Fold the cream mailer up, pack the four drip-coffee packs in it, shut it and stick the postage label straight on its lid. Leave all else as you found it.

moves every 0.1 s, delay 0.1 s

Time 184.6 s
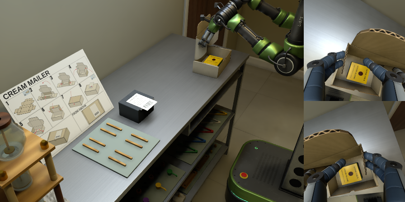C537 R578682651456588520566516573041t500472646i512529647m488532647e692663628 L561682620459588526526484595042t500528645i512471647m488467647e638663532

Rt500505500 Lt500495500
Rt500505500 Lt500495500
Rt500505500m500499500 Lt500495500i500500501
Rt500505500 Lt500495500
Rt500505500 Lt500495500m500501499
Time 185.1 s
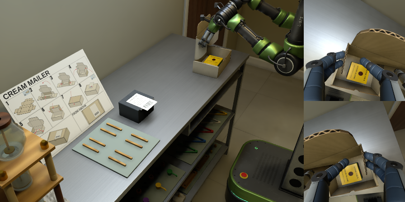C537 R578682651456588520566516573034t500480646i512530647m488533647e692663628 L561682620459588526526484595035t500521645i512470646m488467647e638663532

Rt500505500 Lt500495500m500501500
Rt500505500 Lt500495500i500500499
Rt500505500 Lt500495500m500501500
Rt500505500 Lt500495500
Rt500505500 Lt500495500
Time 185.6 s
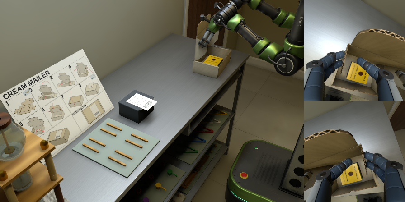C537 R578682651456588520566516573027t500487646i512530647m488533647e692663629 L561682620459588526526484595029t500513645i512470647m488466647e638663532

Rt500505500 Lt500495500m500501500
Rt500502499i500498500m500498499 Lt500495500
Rt500505497i500494499m500494499 Lt500499499i500502500m500503499
Rt500509494i500490498m500489498 Lt500495497i500506499m500507499
Rt500512493i500487497m500486497 Lt500491494i500510498m500512498
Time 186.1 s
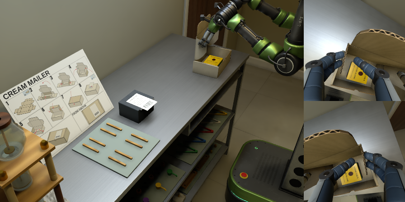C537 R578682651456588520566516573021t500493645i512530647m488533647e692663628 L561682620459588526526484595022t500507645i512469646m488466647e638663532

Lt500488493i500512497m500514497
Rt500507498i500490498m500490498 Lt500491495
Ri500491498 Lt500494498i500511498m500509498
Rt500504500i500491498m500493499
Rt500505498i500490497m500493498 Lt500497500i500510498m500506499
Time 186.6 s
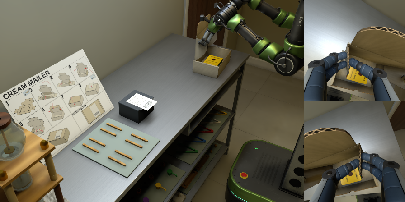C537 R578682651456588520566516573001t500504640i512523646m488522645e692663628 L561682620459588526526484595002t500495639i512476645m488477645e638663532

Rt500506498i500489497m500492498 Lt500495499i500510498m500506499
Lt500495498
Rt500506497m500491498 Lt500494497i500511497m500507498
Ri500488497 Li500512497m500508498
hold
Rt500506497
R502499499500499501500 L502499499501501500500t500494497
R508501497502496504500 L508502495503504503500
R516504494503492508500t500507496m500490497 L514504490505507507500
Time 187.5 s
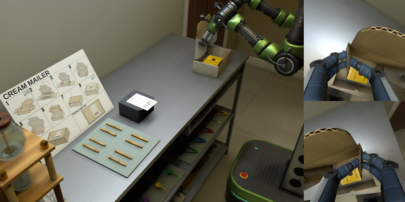C537 R578682651456588520566516573000t500505641i512522646m488522646e693663628 L561682620459588526526484595000t500494640i512477646m488478645e638663532

R522506492505489510500 L518506486506509510500
R524508491506487511500 L519508485506510511500m500509498
R522510492507488511500 L518510486506510511500t500493497
R520512493508489510500 L517512487505509511500
R519514494509490509500 L516513487505509511500t500493496i500511497
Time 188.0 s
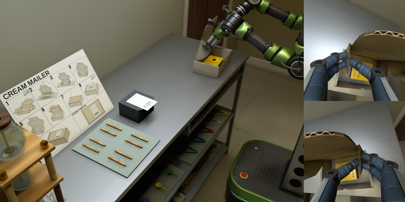C537 R586685649442579519552518583000t500505641i512522646m488522646e706662623 L567684615452579538540481590000t500494640i512478646m488478646e650662522

R518515494509490509500 L515515488504508512500
R516516493508492509500 L514516489504507512500
R515517493508494509500 L513518491504505512500
R513519494508496509500t500508495 L512519492504504511500t500492495m500510497
R512520494508496509500 L511519493504504511500
